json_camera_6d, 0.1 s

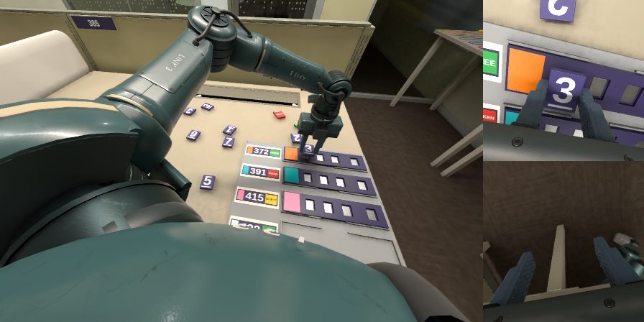R 570 144 338, 1 65 76, -18 75 -64, 72. L 225 -42 573, 0 65 76, 98 13 -12, 37. Base. Head 42 49. Camera 461, 0 -65 -76
{"right": {"position": [0.570, 0.144, 0.338], "rotation": [0.984, 0.129, -0.121, -0.177, 0.749, -0.638], "gripper": 0.072}, "left": {"position": [0.225, -0.042, 0.573], "rotation": [0.175, -0.747, 0.641, 0.984, 0.131, -0.117], "gripper": 0.037}, "base": [0.000, 0.000, 0.000], "head": [0.736, 0.864]}

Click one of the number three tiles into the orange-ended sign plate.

{"right": {"position": [0.570, 0.144, 0.339], "rotation": [0.984, 0.130, -0.121, -0.177, 0.749, -0.639], "gripper": 0.072}, "left": {"position": [0.225, -0.034, 0.583], "rotation": [0.183, -0.747, 0.639, 0.983, 0.136, -0.123], "gripper": 0.000}, "base": [0.000, 0.000, 0.000], "head": [0.734, 0.863]}
